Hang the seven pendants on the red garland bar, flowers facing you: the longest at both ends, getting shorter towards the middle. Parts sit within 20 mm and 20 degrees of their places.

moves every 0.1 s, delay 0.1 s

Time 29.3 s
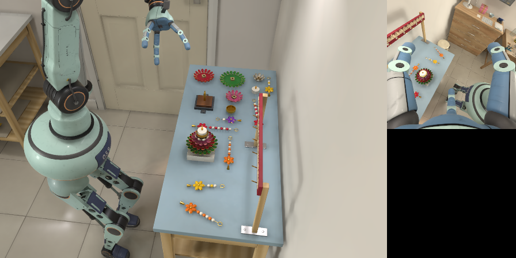C547 R480673497513550414402519497142t500418647i571541647m429541647e411618493

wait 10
B500501500
B501504500
B503508500
B504512500
B505516500
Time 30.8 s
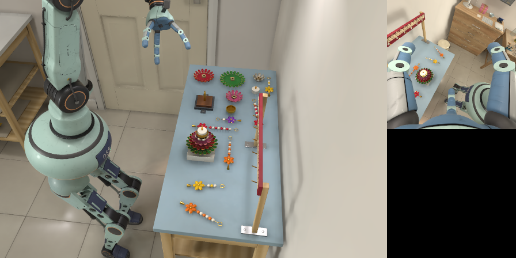C547 R481673499513550414402519497142t500418647i571541647m429541647e413618496

B506520500
B507523500
B508527500
B509529500
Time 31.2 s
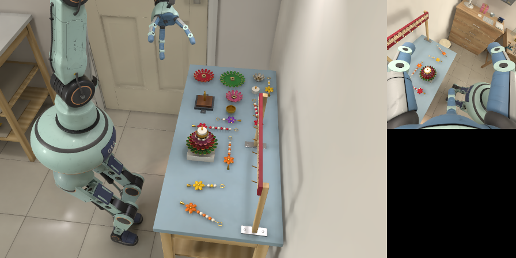C547 R485673507513550414402519497142t500418647i571541647m429541647e418618505

B510532500
B510533500
B511535500
B511537500
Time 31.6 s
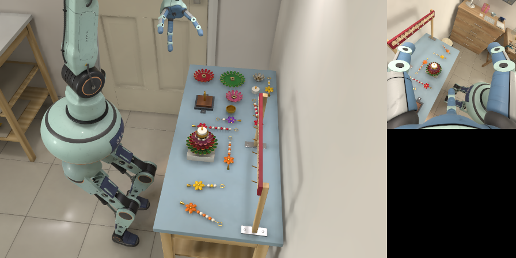C547 R492673520513550414402519497142t500418647i571541647m429541647e425618518

B511537500
B512537500
B512537500
B511537500
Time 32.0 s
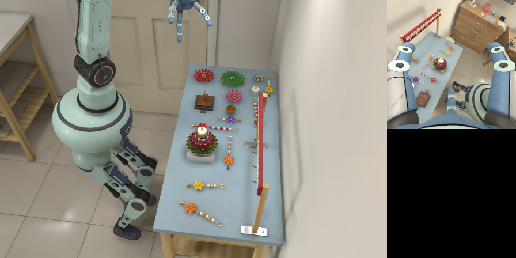C547 R501673536513550414402519497142t500418647i571541647m429541647e433618534

B511536500
B511534500
B510533500
B510532500
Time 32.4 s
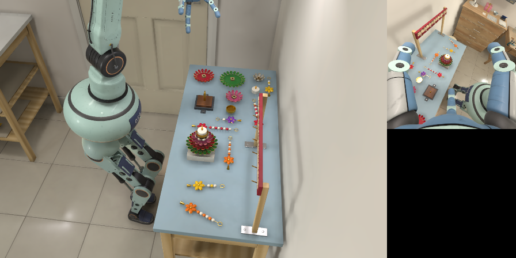C547 R510674552513550414402519497142t500418647i571541647m429541647e441618548

B509529500
B508526500
B507523500
B506519500
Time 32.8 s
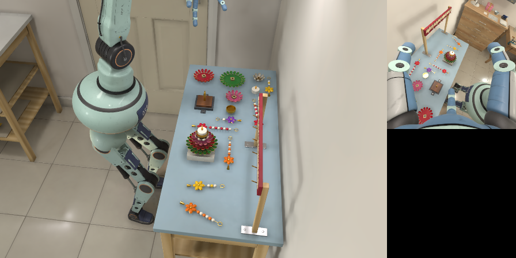C547 R515674562513550414402519497142t500418647i571541647m429541647e447618559

B505516500
B503512500
B502508500
hold
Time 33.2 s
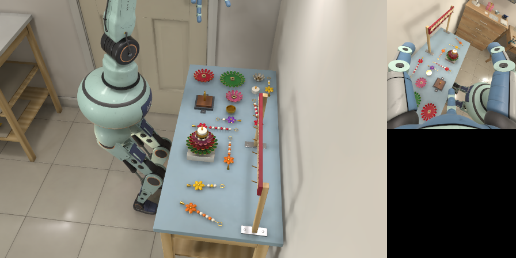C547 R518674568513550414402519497142t500418647i571541647m429541647e450618564

hold
hold
hold
hold
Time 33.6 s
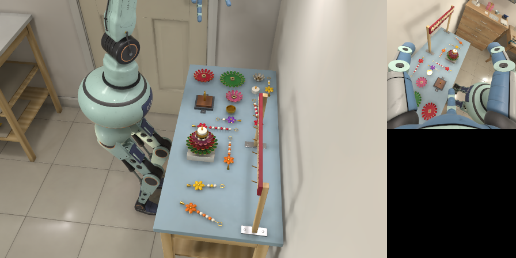C547 R518673568513550414402519497142t500418647i571541647m429541647e450618564

R505506499501504496500t500507500i494497500m506497500
R510513495503510491500t500512500i490494500m510494500
R517522492505518485500t500511500i490494500m510494500
R523531490507525479500t500509499i491495499m509495499
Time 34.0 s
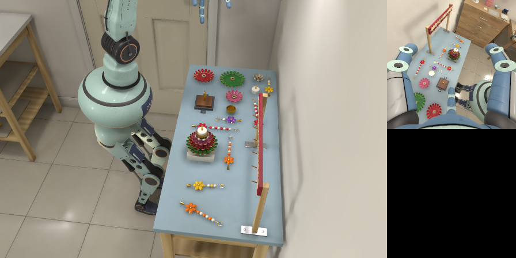C547 R521677566508552415405529508129t500427647i563536647m437536647e454619567

R526536488507529476500t500506500i491495500m509495500
R526536488508530475500t500505500i490495500m510495500
R525536488508530474500t500505500i490494500m510494500
R525536488507530473500t500507500i490494500m510494500
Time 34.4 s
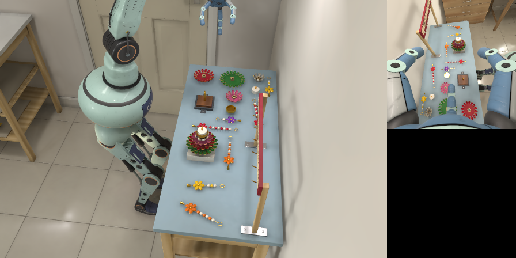C547 R533696560490562422440559555104t500436647i550529647m450529647e468624571

R524536489506531473500t500508500i490494500m510494500
R524536489506533474500t500508500i490494499m510494499
R523536488506533474500t500508500i490494495m510494495
R523536489506534474500t500508500i490494491m510494491
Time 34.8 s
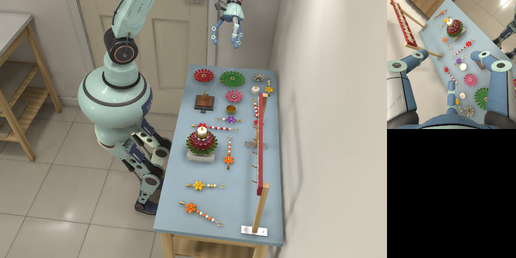C547 R542710556482573434491566575082t500445647i540523646m460523646e479630570

R521534490506534476500t500509500i489493487m511493487
R521534490506535477500t500511495i490494490m510494490
R521535490505537478500t500512492i490495495m510495495
R520534490505537479500t500512488i497499498m503499498
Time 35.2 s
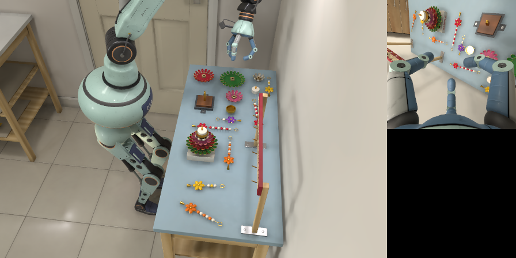C547 R551726552480584450553552567053t500457644i526515633m474515633e488636567

R520535490505538480500t500513490i496498499m504498499
R518534491505538482500t500510494
R518535492505540482500t500507497
R518535492505540483500t500502501i498498499m502498499
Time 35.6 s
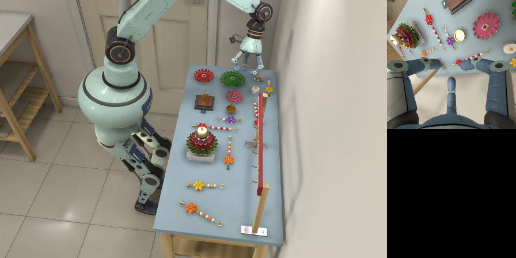C547 R560742548481593468593527524036t500472633i522513632m478513632e496643561

R518535492505540485500t500502500i489493494m511493494
R517535493505540486500t500498500i500500501m500500501
R516535494506541488500t500502499
R515536494506542489500
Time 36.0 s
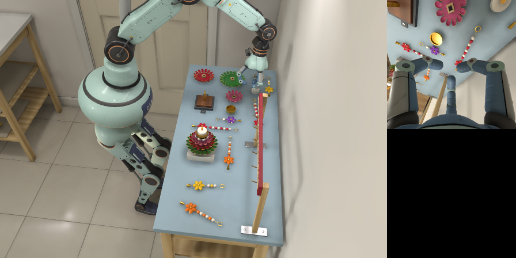C547 R568758545489598485594506465028t500473633i517510631m483510631e502650556

R515536495506541490500
R513534496506539491500
R509525497504529493500
R506516499503518496500
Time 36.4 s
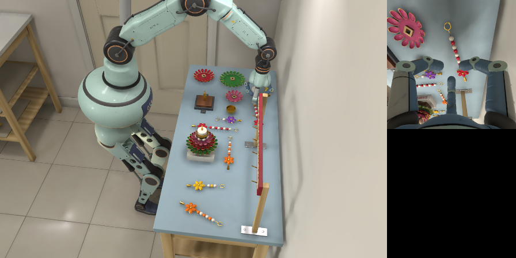C547 R574773543497600498557500418033t500475633i521512633m479512633e507657551

R503508500502509498500
hold
hold
hold
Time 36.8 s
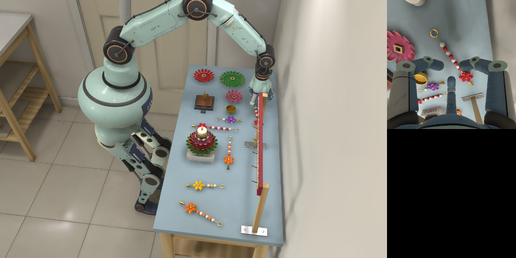C547 R575776543500600500547500412033t500475633i521512633m479512633e508658551

R499506500500498500500
R498513500
R498521500499497500500
R498526499499496500500
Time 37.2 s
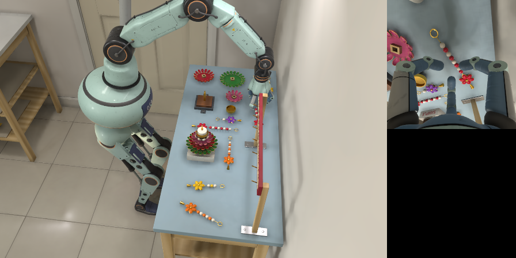C547 R575781543500600500550500413033t500475633i521512633m479512633e510661551

R498525500
R499519500
R499512500
R500507500
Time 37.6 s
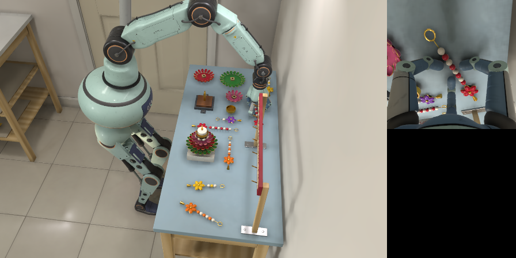C547 R574790543500600500552500414033t500475633i521512632m479512633e512666550

R500504500
hold
Rt500505500i496498500m504498500
hold
hold
